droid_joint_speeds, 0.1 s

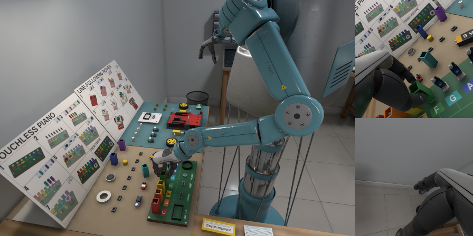R joints 64 36 -78 94 35 -68 64, 543 -165 255, 0 0 -100, 100 0 0, 96, tips 15 -12 123, 21 106 124, 4 106 125. L joints -51 4 26 112 0 -28 37, 122 457 65, 6 5 -100, -73 -68 -8, 7, tips 16 -33 124, 16 -64 125, 6 -45 62. Torso joints 494. Base. Camera -376 774 668, 67 -52 -53, -62 -78 -2

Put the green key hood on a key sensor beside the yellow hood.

[0.00, -0.01, 0.00, -0.01, 0.00, 0.00, 0.00, 0.00, 0.000, 0.000, 0.000, 0.000, 0.000, 0.000, 0.000, 0.000, 0.000, 0.05, 0.01, -0.01, -0.10, -0.01, 0.05, -0.01, 1.00, 0.000, 0.000, 0.000, 0.000, 0.000, 0.000, 0.000, 0.000, 0.000, 0.000, 0.000, 0.000, 0.00]
